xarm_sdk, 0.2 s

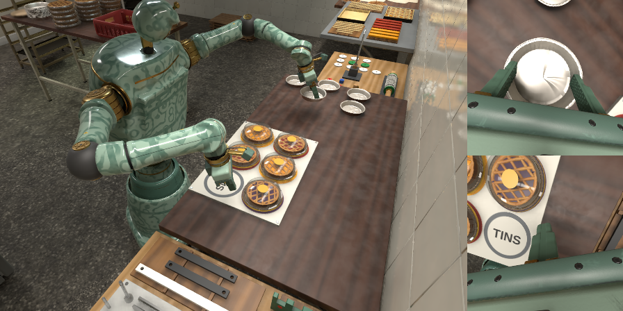R 558 -249 138, 22 18 -96, 48 -88 -6, 0. L 623 458 118, 38 21 -90, 47 -88 -1, 84. Base. Camera 828 -791 790, -33 67 -66, 90 44 0
right.set_servo_cartesian([558.0, -249.2, 137.8, -176.6, -16.3, 27.8])
right.set_gripper_position(0)
left.set_servo_cartesian([623.1, 457.5, 117.5, -179.6, -25.3, 27.7])
left.set_gripper_position(648)
base.move(0.0, 0.0, 0.0)

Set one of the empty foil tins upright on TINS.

right.set_servo_cartesian([518.0, -287.4, 140.0, -177.9, -10.8, 19.6])
left.set_servo_cartesian([607.8, 393.8, 119.5, -180.1, -24.8, 17.3])
left.set_gripper_position(666)
